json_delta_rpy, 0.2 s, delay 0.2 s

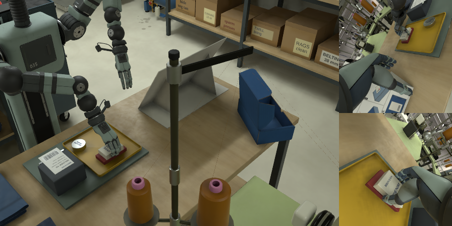R 598 -28 865, 0 1 -100, 100 -3 0, 48, tips 12 8 104, 18 69 105, 3 69 105, -10 70 102. L 419 197 984, 0 1 -100, -88 47 1, 77, tips 12 6 105, 18 -84 105, 3 -84 105, -11 -85 102. Base. Camera 1447 -605 1808, -54 57 -61, 73 68 -1

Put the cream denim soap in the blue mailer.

{"right": {"position": {"x": 0.7, "y": 0.1, "z": -0.2}, "grip": 0.64, "thumb": {"thumb_x": -0.1, "thumb_y": -1.1, "thumb_z": 0.0}, "index": {"index_x": 0.0, "index_y": 1.1, "index_z": 0.0}, "ring": {"ring_x": 0.0, "ring_y": 1.2, "ring_z": 0.0}}}
